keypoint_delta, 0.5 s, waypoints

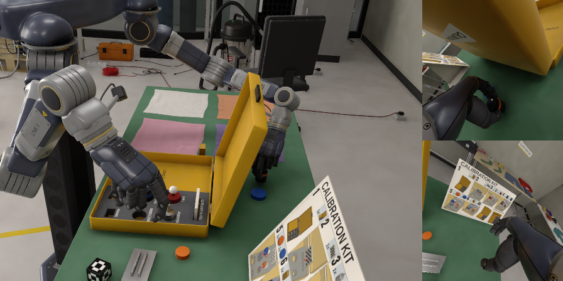R -105 479 579, 0 100 0, 92 0 -39, 62, tips 15 8 125, 23 85 125, 6 85 125, -10 40 66, -22 39 60. L 199 724 1078, 0 100 0, 48 0 88, 29, tips 15 -25 124, 24 -67 125, 6 -70 125, -10 -42 56, -22 -42 51. Base. Camera 771, 3 50 87, 100 -6 0

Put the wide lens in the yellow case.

R500500500496500502504500499t500500500i500499500m500500500r500500500l500500500 L509452581492500485507499511t502481495i499509498m499509497r500499500l500500500
